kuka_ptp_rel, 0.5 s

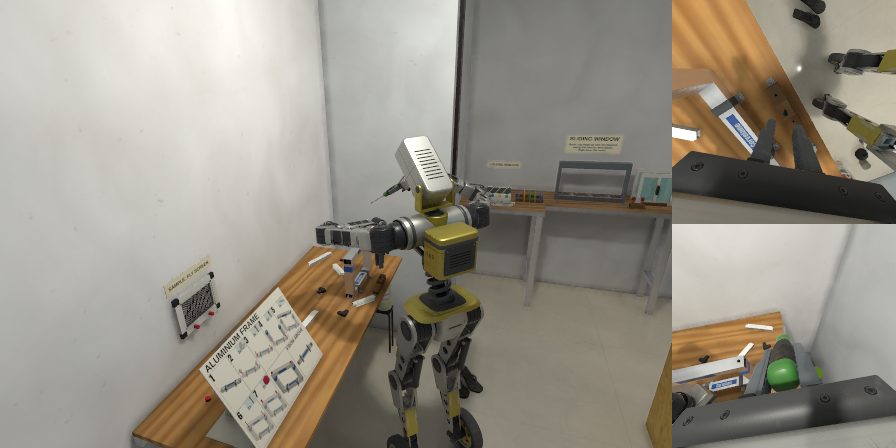R joints 82 46 -58 108 -111 67 15, 552 -112 410, 67 47 -57, 64 -75 14, 28. L joints 78 28 -95 109 -103 83 -6, 373 65 116, 0 0 -100, -100 -3 0, 24. Torso joints 467. Base. Camera -1148 864 1061, 86 -33 -39, -38 -92 -6

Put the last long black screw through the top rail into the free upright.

R: GRIP(0.0)
L: PTP_REL {A1 -1.88, A2 -0.21, A3 -1.45, A4 -0.73, A5 -2.30, A6 -1.71, A7 -0.41}
